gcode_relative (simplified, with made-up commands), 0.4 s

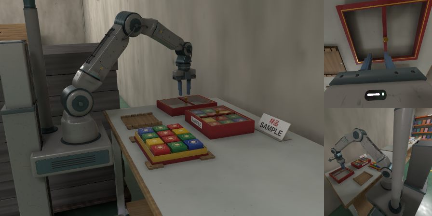R 603 184 97, 0 0 -100, 100 7 0, 34. Base. Camera 21 -1240 453, 29 92 -27, 95 -31 -3

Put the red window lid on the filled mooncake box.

G91 G1 X17.1 Y33.4 Z-4.2 A0.2 B0.0 C0.7 S34.4
